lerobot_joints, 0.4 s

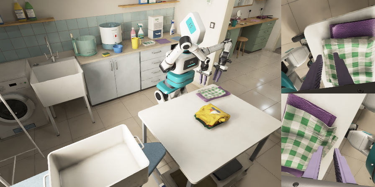R joints 148 -2 -121 118 -32 39 161, 268 63 106, -2 18 -98, -99 -12 0, 28. L joints 130 65 -117 135 -67 80 -39, 303 216 105, -3 -13 -99, 97 -24 0, 28. Torso joints 265. Base. Camera 1049 -1199 952, -68 46 -57, 57 82 -3
{"right_j1.pos": 147.8, "right_j2.pos": -1.7, "right_j3.pos": -120.8, "right_j4.pos": 118.1, "right_j5.pos": -32.0, "right_j6.pos": 38.8, "right_j7.pos": 161.1, "right_grip.pos": 22, "left_j1.pos": 129.5, "left_j2.pos": 64.9, "left_j3.pos": -116.8, "left_j4.pos": 134.7, "left_j5.pos": -66.8, "left_j6.pos": 79.8, "left_j7.pos": -39.3, "left_grip.pos": 22, "t1.pos": 264.6, "forward.pos": 0.0, "left.pos": 0.0, "turn_left.pos": 0.0}

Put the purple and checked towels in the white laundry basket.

{"right_j1.pos": 145.9, "right_j2.pos": 0.0, "right_j3.pos": -120.8, "right_j4.pos": 117.4, "right_j5.pos": -35.0, "right_j6.pos": 42.0, "right_j7.pos": 154.4, "right_grip.pos": 25, "left_j1.pos": 130.5, "left_j2.pos": 63.2, "left_j3.pos": -118.3, "left_j4.pos": 132.7, "left_j5.pos": -67.6, "left_j6.pos": 80.0, "left_j7.pos": -49.1, "left_grip.pos": 26, "t1.pos": 264.5, "forward.pos": -0.1, "left.pos": 0.0, "turn_left.pos": 0.0}
